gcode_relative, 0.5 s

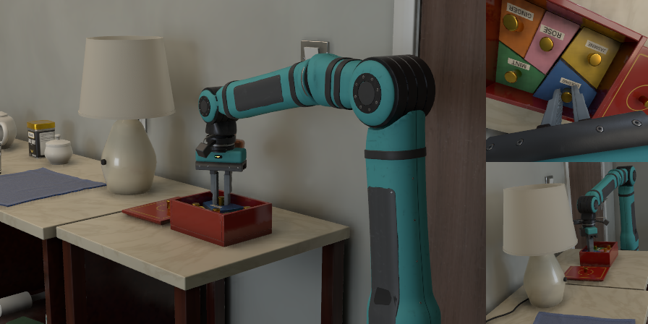R 650 70 64, 0 0 -100, 66 75 0, 17. Camera -1001 884 540, 87 -46 -21, -47 -88 0

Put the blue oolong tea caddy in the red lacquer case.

G91 G1 X-0.3 Y-0.4 Z-4.2 A-0.1 B0.1 C0.4 S28.6
